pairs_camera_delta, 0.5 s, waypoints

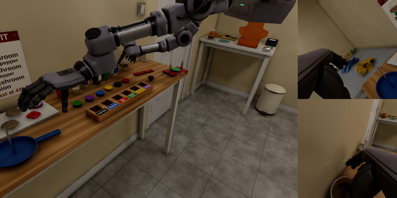R -176 -272 1309, -50 60 62, 47 -42 78, 96, tips 15 -10 124, 25 101 126, 5 104 126, -16 103 122, -39 100 104. L -303 22 550, -42 89 15, 65 18 74, 96, tips 15 12 123, 26 -105 124, 5 -106 125, -16 -106 122, -40 -102 103. Base. Camera 1383, 8 -86 -51

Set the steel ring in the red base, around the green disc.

R: position x=+0 y=+11 z=+7 grip=-5 thumb thumb_x=+0 thumb_y=+7 thumb_z=+1 index index_x=+0 index_y=+0 index_z=+0 middle middle_x=+0 middle_y=-3 middle_z=+0 ring ring_x=+0 ring_y=-2 ring_z=+0 little little_x=+0 little_y=+0 little_z=+0 | L: position x=+1 y=+0 z=+0 rotation rx=+0.0 ry=+0.0 rz=+0.0 | base forward=+0 left=+0 turn_left=+0.0
